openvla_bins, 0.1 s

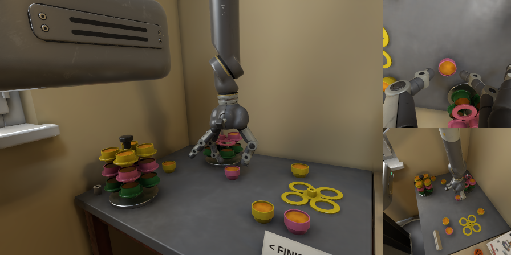R 126 97 712, 11 96 27, -89 -3 46, 57, tips 0 -41 176, 30 125 157, 0 39 178, -30 124 157. Camera 324, -8 -97 -22

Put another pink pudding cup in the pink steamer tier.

128 132 129 129 128 127 96 128 128 128 128 128 128 128 128 128 128 128 128
